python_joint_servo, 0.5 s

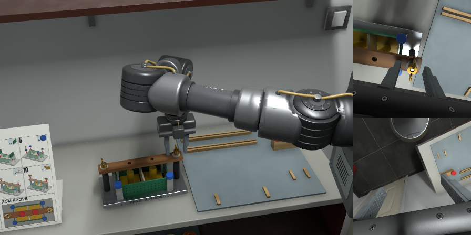R joints 155 6 -125 119 -34 45 -154, 382 -61 450, 0 0 -100, 0 100 0, 110. L joints 99 76 -118 103 -71 -2 -53, 396 551 135, 0 0 -100, 20 -98 0, 44. Torso joints 848. Base. Camera -712 527 1066, 81 2 -59, 1 -100 -1
right.servo_j([2.703, 0.098, -2.184, 2.076, -0.595, 0.782, -2.691])
right.gripper.move(0.110)
left.servo_j([1.730, 1.335, -2.052, 1.797, -1.245, -0.038, -0.917])
left.gripper.move(0.044)
torso.move(0.848)
base.move(0.000, 0.000, 0.000)

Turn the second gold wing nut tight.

right.servo_j([2.704, 0.098, -2.182, 2.079, -0.594, 0.782, -2.688])
left.servo_j([1.734, 1.410, -2.039, 1.854, -1.269, -0.062, -0.813])
